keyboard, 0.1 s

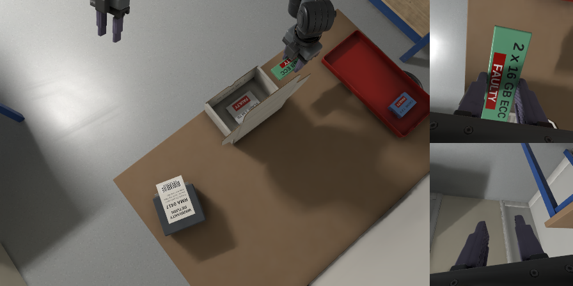R -309 804 529, -25 81 -53, 90 0 -43, 40. L 237 828 454, 0 100 0, 62 0 -79, 41. Base. Camera 939, 0 97 24, 100 0 0

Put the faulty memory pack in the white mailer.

L> a18 s13 x5
